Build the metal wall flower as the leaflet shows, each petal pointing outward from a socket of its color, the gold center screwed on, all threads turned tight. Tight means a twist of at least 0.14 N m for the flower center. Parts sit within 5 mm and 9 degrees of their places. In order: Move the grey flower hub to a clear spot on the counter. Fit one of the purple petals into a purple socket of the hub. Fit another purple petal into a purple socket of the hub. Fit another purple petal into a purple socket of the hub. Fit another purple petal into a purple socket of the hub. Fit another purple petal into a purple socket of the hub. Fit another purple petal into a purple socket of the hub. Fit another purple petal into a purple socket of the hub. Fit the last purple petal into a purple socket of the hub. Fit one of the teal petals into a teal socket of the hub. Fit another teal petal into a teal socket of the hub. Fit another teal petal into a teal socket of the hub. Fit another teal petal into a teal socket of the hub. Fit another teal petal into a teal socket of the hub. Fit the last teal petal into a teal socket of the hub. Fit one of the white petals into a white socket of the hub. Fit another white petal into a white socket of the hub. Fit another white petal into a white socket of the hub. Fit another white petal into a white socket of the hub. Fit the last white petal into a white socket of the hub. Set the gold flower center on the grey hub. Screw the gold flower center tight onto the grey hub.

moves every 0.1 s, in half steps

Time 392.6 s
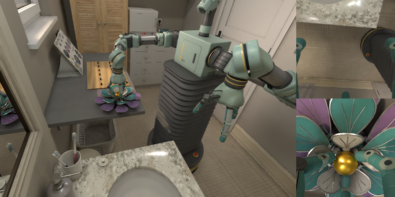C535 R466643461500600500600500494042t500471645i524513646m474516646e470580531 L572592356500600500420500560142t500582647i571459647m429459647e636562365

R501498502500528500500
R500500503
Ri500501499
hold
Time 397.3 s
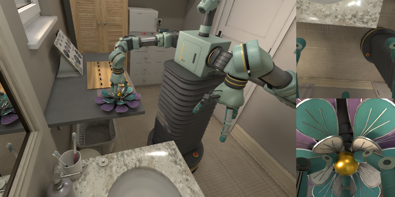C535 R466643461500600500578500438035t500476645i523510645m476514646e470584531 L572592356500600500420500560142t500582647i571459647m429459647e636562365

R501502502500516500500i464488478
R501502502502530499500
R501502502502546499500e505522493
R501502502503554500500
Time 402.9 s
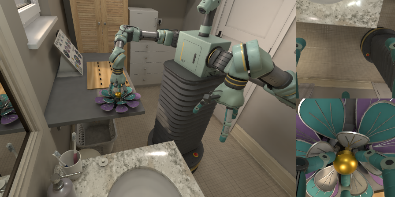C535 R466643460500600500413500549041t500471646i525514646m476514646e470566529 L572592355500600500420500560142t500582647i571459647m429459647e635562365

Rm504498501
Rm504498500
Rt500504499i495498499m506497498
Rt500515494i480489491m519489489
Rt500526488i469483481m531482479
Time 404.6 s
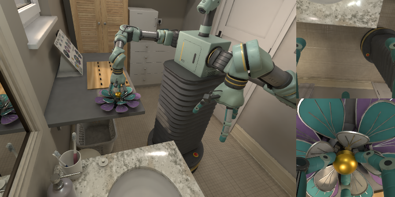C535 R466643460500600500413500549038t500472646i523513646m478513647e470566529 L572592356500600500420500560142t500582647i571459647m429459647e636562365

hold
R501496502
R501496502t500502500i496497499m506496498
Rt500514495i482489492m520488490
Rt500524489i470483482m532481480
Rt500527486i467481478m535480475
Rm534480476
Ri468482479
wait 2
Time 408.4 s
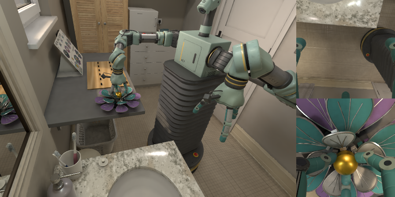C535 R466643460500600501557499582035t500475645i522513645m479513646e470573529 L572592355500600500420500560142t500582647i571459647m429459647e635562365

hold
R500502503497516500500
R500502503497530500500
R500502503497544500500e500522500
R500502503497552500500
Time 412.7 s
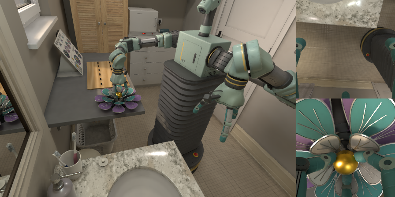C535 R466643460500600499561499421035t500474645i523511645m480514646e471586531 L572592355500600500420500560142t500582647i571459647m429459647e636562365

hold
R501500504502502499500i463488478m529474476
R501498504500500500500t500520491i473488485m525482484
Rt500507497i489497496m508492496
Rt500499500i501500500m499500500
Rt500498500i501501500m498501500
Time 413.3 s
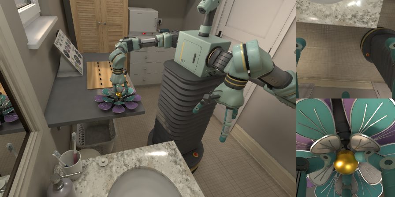C535 R466643460500600498562499421037t500473645i525512646m479515646e471586531 L572592355500600500420500560142t500582647i571459647m429459647e635562365

R503498503
R503498503
R503496503
R501484502
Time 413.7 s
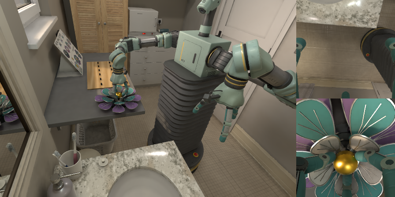C535 R466643460500600499561499421040t500472645i525513645m478516646e471586531 L572592356500600500420500560142t500582647i571459647m429459647e635562365

R501470502t500499500m500499499
R501446502
R501426504t500496500i504502500m497501499
R501404504t500487501i511507501m486506501
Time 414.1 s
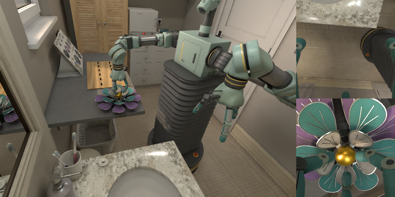C535 R466635460500600499561499421044t500469645i527514645m476516646e470582531 L572592355500600500420500560142t500582647i571459647m429459647e636562365

R501390504i511508501
R501384502t500491501m489504501
R501390502e502434487
R501406502
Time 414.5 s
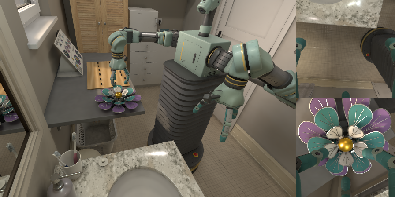C535 R466618460500600499561499421068t500458646i536521646m464521647e470571531 L572592355500600500420500560142t500582647i571459647m429459647e636562365

R503424503t500499500i501501500
R501450504
hold
hold
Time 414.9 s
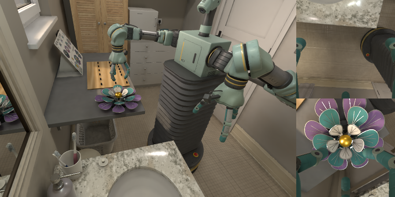C535 R466611460500600499561499421069t500457646i537521646m463521647e470565530 L572592355500600500420500560142t500582647i571459647m429459647e636562365

hold
hold
hold
hold
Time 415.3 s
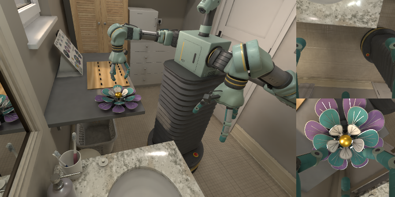C535 R466611460500600499561499421069t500457646i537521646m463521647e470565530 L572592355500600500420500560142t500582647i571459647m429459647e636562365

hold
hold
hold
hold
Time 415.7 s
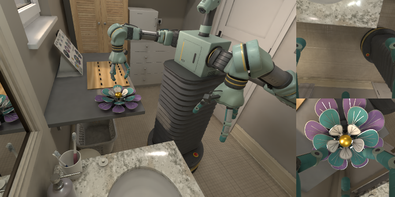C535 R466611460500600499561499421069t500457646i537521646m463521647e470565530 L572592355500600500420500560142t500582647i571459647m429459647e636562365

done
